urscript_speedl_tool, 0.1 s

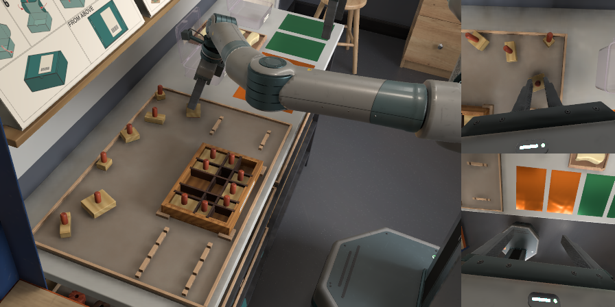R 359 692 1378, 0 100 0, 41 0 91, 128. L -37 901 1237, -26 96 4, 16 0 99, 29. Base. Camera 953, 5 66 75, 100 -8 0

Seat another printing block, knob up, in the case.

speedl(in_tool([0.000, 0.000, 0.000, 0.00, 0.00, 0.00]), a=5) # right
rq_move(0) # right
speedl(in_tool([0.000, 0.000, 0.000, 0.00, 0.00, 0.00]), a=5) # left
rq_move(254) # left
set_base([0.000, 0.000, 0.00])
